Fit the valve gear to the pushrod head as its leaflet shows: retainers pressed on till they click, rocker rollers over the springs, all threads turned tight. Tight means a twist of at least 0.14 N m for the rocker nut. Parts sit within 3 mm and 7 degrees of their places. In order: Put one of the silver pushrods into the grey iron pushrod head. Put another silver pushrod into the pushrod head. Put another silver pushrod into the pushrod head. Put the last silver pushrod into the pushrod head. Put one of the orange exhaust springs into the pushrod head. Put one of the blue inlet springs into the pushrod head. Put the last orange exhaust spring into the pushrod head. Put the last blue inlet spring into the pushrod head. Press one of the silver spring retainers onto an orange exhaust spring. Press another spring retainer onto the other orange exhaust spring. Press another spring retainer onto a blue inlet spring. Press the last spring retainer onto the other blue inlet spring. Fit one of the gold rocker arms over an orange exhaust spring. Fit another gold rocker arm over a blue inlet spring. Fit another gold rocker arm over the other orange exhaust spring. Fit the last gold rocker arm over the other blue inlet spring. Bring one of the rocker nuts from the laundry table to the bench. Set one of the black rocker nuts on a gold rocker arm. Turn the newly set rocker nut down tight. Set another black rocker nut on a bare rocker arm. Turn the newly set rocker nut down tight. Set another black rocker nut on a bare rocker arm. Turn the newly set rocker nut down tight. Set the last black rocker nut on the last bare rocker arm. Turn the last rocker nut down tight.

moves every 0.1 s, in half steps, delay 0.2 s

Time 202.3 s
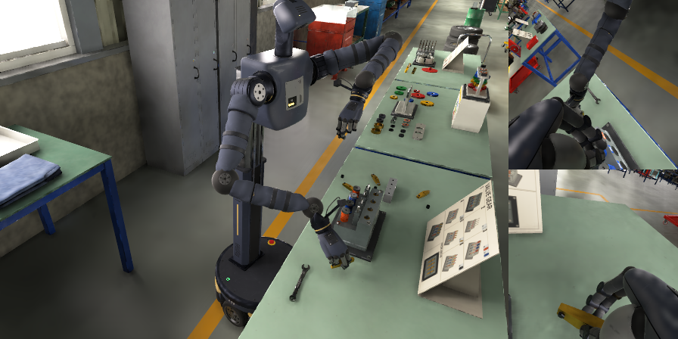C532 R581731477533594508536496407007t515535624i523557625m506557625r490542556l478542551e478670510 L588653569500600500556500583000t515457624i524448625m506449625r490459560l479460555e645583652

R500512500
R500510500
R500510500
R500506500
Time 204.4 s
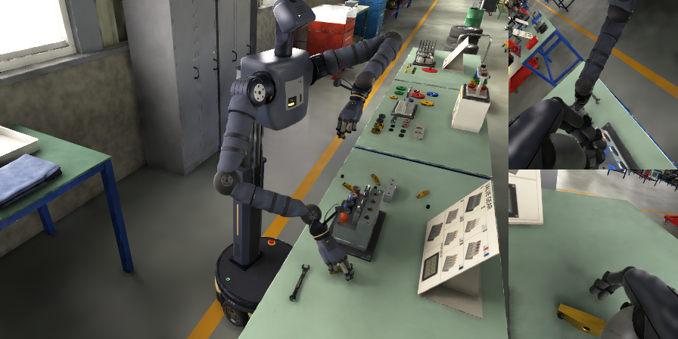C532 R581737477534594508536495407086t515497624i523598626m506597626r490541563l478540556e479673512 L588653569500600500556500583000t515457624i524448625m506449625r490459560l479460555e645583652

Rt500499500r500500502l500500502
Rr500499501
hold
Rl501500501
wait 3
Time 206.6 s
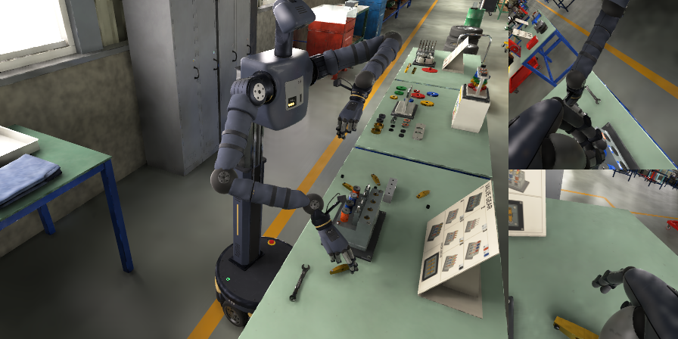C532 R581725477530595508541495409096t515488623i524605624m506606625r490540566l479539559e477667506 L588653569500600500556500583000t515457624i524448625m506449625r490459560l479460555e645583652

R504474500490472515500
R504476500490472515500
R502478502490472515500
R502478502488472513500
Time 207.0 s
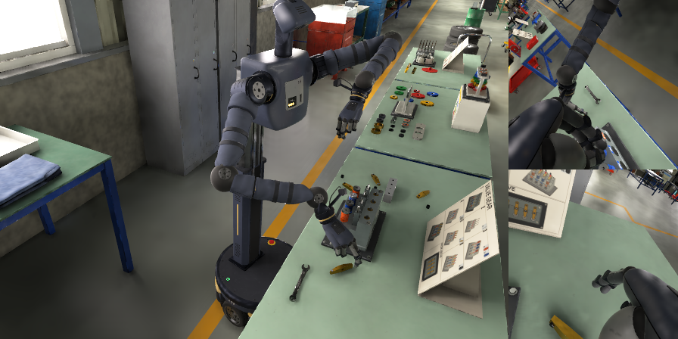C532 R581718477517598507560495420096t515488623i524605624m506606625r490540566l479539559e478661501 L588653569500600500556500583000t515457624i524448625m506449625r490459560l479460555e645583652

R502478502488472513500
R502478500486472512500
R502478500486472512500
R502478504487472510500
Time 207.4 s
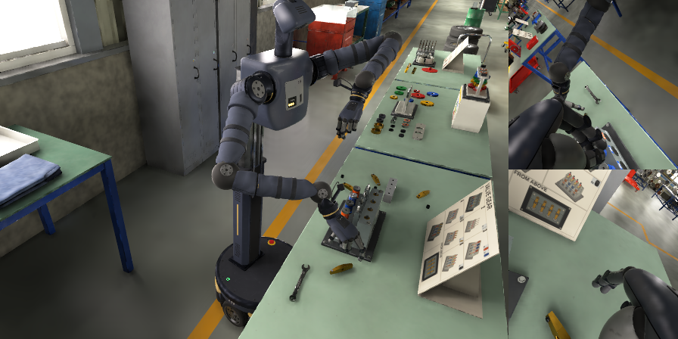C532 R581714478505600501576496435096t515488623i524605624m506606625r490540566l479539559e479656497 L588653569500600500556500583000t515457624i524448625m506449625r490459560l479460555e645583652

R502476504485472508500
R500478504485472508500
R500478502485472508500
R500480502485472508500
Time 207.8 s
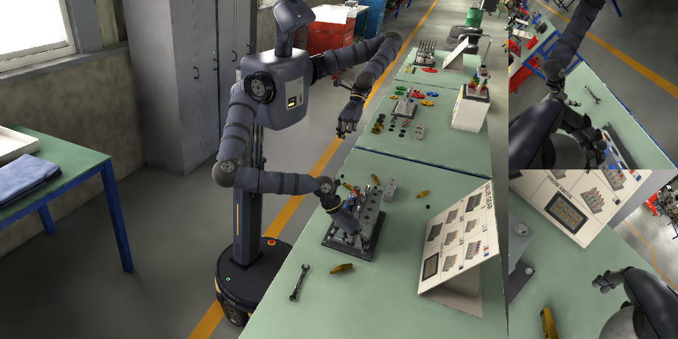C532 R581709478498599490589497454096t515488623i524605624m506606625r490540566l479539559e480652494 L588653569500600500556500583000t515457624i524448625m506449625r490459560l479460555e645583652

R500480502483472506500e497476488
R500478504481472506500
R500478504483472504500
R498478504483472504500
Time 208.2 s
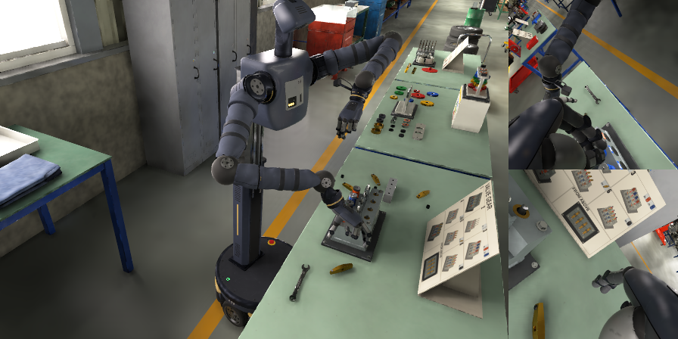C532 R581704478496597476597498474096t515488623i524605624m506606625r490540566l479539559e480647492 L588653569500600500556500583000t515457624i524448625m506449625r490459560l479460555e645583652

R498478502482472502500
R498480502482470500500
R498480502484470500500
R498480504484472500500
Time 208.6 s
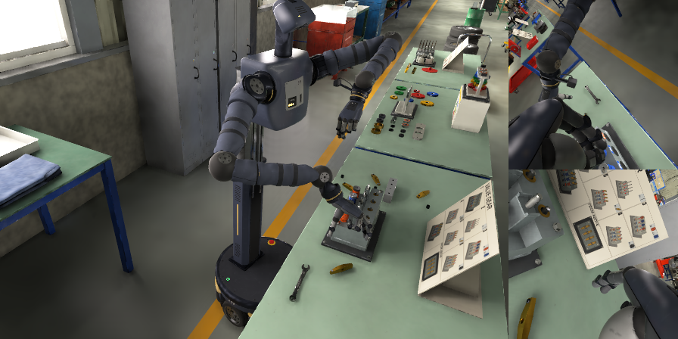C532 R581699478500593462600499496096t515488623i524605624m506606625r490540566l479539559e478643490 L588653569500600500556500583000t515457624i524448625m506449625r490459560l479460555e645583652

R498480504482472498500
R498480502482472498500
R496482502484474498500
R498486502488480497500
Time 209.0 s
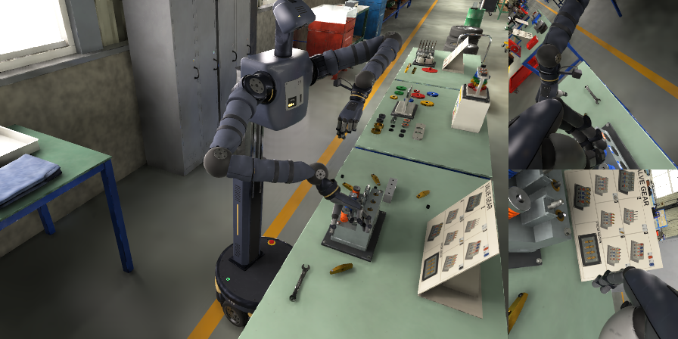C532 R581694478510587451598499519096t515488623i524605624m506606625r490540566l479539559e474639489 L588653569500600500556500583000t515457624i524448625m506449625r490459560l479460555e645583652

R498490500492486497500
hold
hold
R500500500500500500500
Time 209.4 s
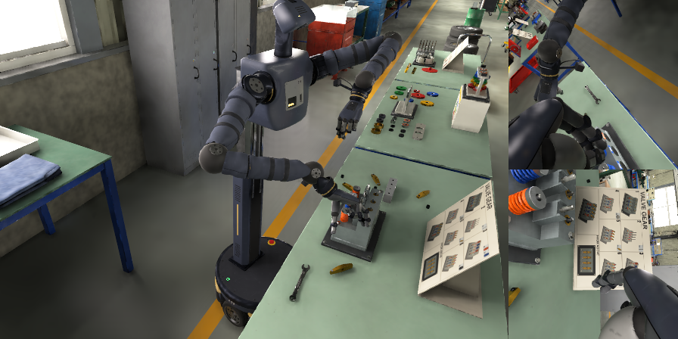C532 R581691478520581445594500535096t515488623i524605624m506606625r490540566l479539559e471636489 L588653569500600500556500583000t515457624i524448625m506449625r490459560l479460555e645583652

hold
Ri498501500m500492501
Ri495501500m499470495
Ri493500500m499447474
Ri493499500m500448453
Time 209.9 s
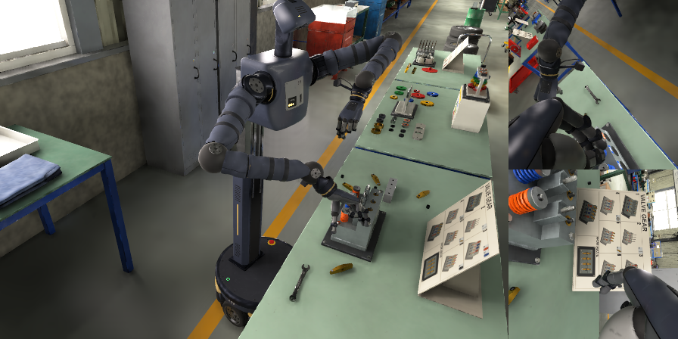C532 R581691478521581445594500535096t515488623i523606624m506602625r490540566l479539559e471636489 L588653569500600500556500583000t515457624i524448625m506449625r490459560l479460555e645583652

Rm500469456
Rm500490475
Rm501498493
Rm501499497
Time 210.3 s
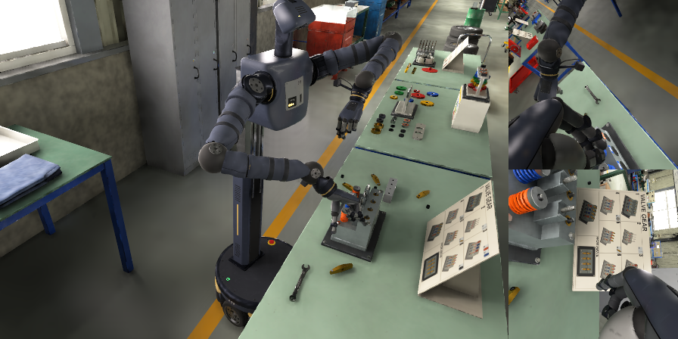C532 R581691478521581445594500535073t515488623i516606624m506545579r490540566l479539559e471636489 L588653569500600500556500583000t515457624i524448625m506449625r490459560l479460555e645583652

hold
R500508502e500506500 L500508500e500506500
R500520502e500518500 L500520500e500520500
R500532500e500534500 L500532500e500534500
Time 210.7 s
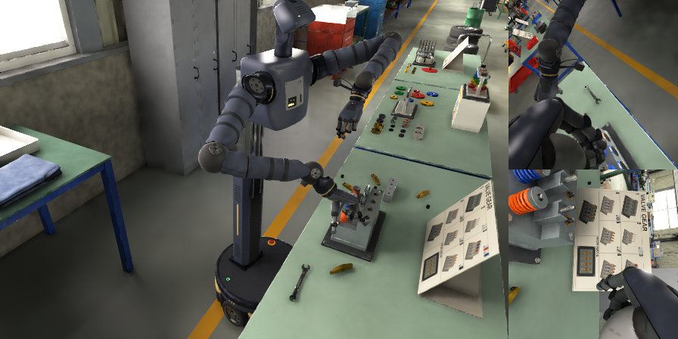C532 R581691478521581445594500535072t515488623i515606624m506544574r490540566l479539559e471636489 L588653569500600500556500583000t515457624i524448625m506449625r490459560l479460555e645583652

R500542498e500542500 L500544500e500542500
R500552500e502548500 L500552500e502548498
R500554500e502548502 L500552500e502548496
R500544500e500542500 L500542500e500540500
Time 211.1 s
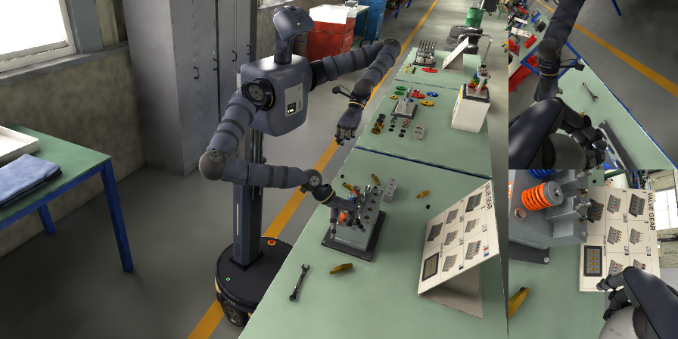C532 R580699478521581445594500535072t515488623i515606624m507543574r490540566l479539559e471642489 L588661569500600500556500583000t515457624i524448625m506449625r490459560l479460555e645590652

R500540500e500540500 L500540500e500540500
R500536502e500540500 L500538502e500540502
R500540500e500540500 L500540500e500540500
R500540500e500540500 L500540500e500540500
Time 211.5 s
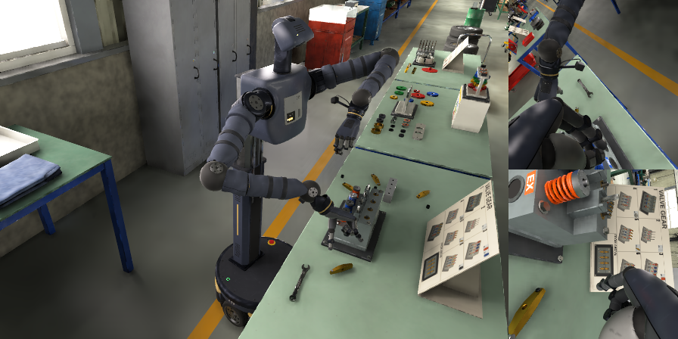C532 R580710478520581445594500535072t515488623i515606624m507543574r490540566l479539559e471652489 L588672569500600500556500583000t515457624i524448625m506449625r490459560l479460555e646600651

R500538500e500538500 L500538500e500540500
R500536500e500538500 L500538500e500538502
R500540500e500540500 L500540500e500540500
R500538500e500540500 L500538500e500540500
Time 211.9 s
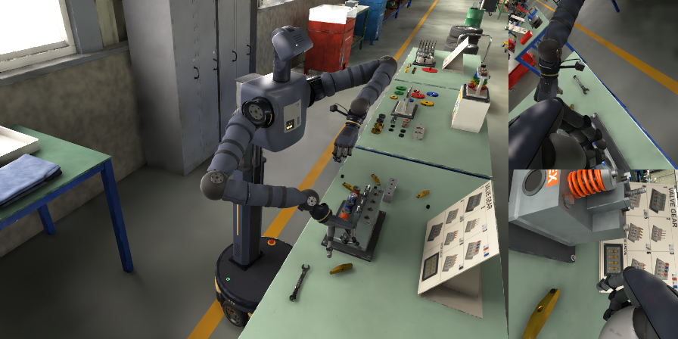C532 R581718478521581445594500535072t515488623i515606624m507543574r490540566l479539559e471661489 L588680569500600500556500583000t515457624i524448625m506449625r490459560l479460555e646608651

R500534500e500536500 L500534500e500536502
R500524500e498530498 L500524500e498530504
hold
hold
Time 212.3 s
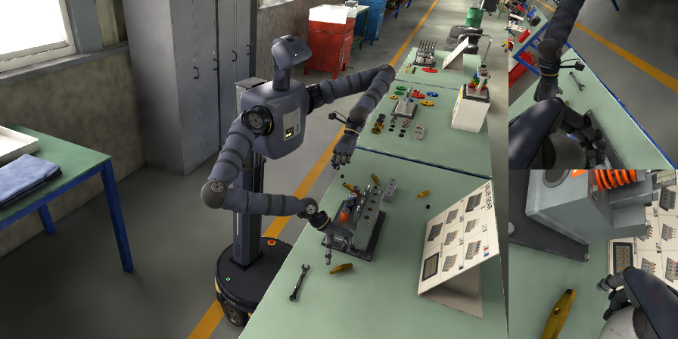C532 R581726478521581445594500535072t515488623i515606624m507543574r490540566l479539559e471670489 L588688569500600500556500583000t515457624i524448625m506449625r490459560l479460555e646617651

L500500502
R500502502
hold
R500502500
R500516502500498500500
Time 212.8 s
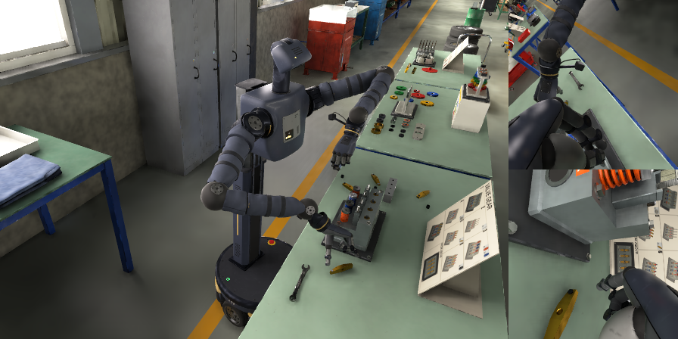C532 R581727478521581445594500535072t515488623i515606624m507543574r490540566l479539559e471672489 L588689569500600500556500583000t515457624i524448625m506449625r490459560l479460555e645619652

R500532502498494500500
R500536502
R502532500500498500500
R500530500
